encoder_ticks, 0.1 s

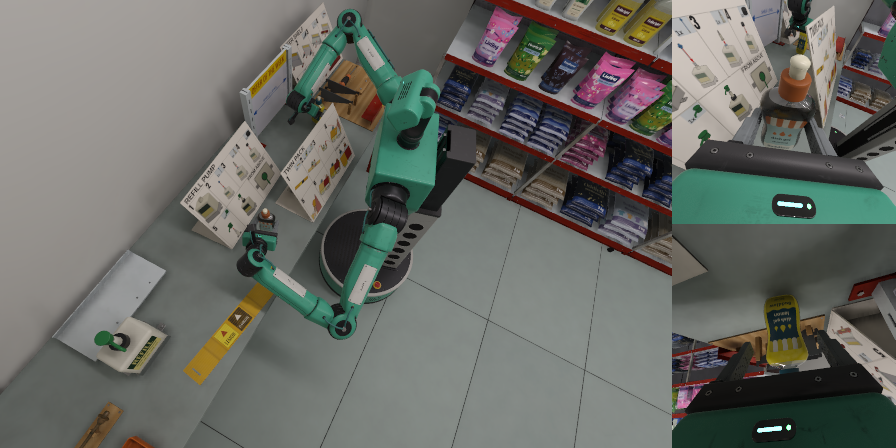R joints 115 45 -134 117 -86 102 -1, 444 -365 940, -28 -61 -74, 91 -42 0, 95. L joints 15 57 2 111 -59 84 -57, 483 307 1035, 5 -90 -42, -100 -5 -1, 63. Torso joints 611. Base. Camera 249 804 2143, -1 -44 -90, -98 -19 10
3351,2555,528,3381,1075,3203,2040,95,2220,2692,2067,3310,1382,3001,1401,63,611,0,0,2048

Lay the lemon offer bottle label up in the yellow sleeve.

3339,2575,513,3389,1045,3190,2039,95,2219,2692,2067,3310,1382,3001,1401,60,612,0,0,2048
